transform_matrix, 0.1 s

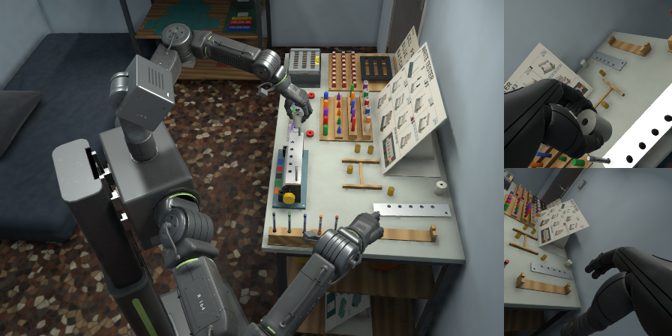R 442 -373 291, 31 14 -94, 85 40 34, 71, tips 13 -3 105, 20 81 105, 5 81 106, -8 34 56, -18 33 50. L 546 128 239, -1 0 -100, -74 67 0, 23, tips 12 -22 104, 20 -58 105, 4 -57 105, -9 -35 47, -18 -35 43. Base. Camera 3 -847 1190, 25 64 -72, 90 -43 -7
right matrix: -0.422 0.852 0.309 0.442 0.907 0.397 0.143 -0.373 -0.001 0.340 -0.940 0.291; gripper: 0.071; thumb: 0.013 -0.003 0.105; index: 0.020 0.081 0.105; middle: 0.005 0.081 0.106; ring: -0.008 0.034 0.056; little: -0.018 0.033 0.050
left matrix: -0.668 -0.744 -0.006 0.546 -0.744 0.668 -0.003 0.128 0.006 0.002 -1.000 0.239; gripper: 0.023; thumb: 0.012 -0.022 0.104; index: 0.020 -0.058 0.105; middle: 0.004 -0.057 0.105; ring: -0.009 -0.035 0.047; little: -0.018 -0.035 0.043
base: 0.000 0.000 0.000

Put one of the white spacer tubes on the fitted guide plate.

right gripper: 0.072; index: 0.020 0.082 0.106; middle: 0.005 0.082 0.106; little: -0.017 0.033 0.050
left matrix: -0.668 -0.744 -0.001 0.577 -0.744 0.668 0.002 0.169 -0.001 0.002 -1.000 0.226; gripper: 0.007; thumb: 0.015 -0.048 0.094; index: 0.018 -0.043 0.101; middle: 0.004 -0.045 0.100; ring: -0.009 -0.035 0.048
